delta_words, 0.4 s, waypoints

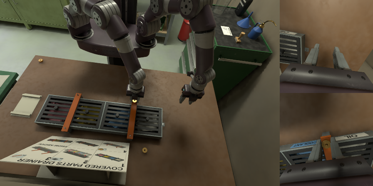R 29 736 409, 0 100 -1, 100 0 -9, 27. L 310 666 376, 0 100 0, 100 0 -9, 42. Base. Camera 812, 7 85 53, 100 -8 0

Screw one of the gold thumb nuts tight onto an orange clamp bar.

R down 1 cw 28 close 10 L right 0 tipaway 0 B500501500
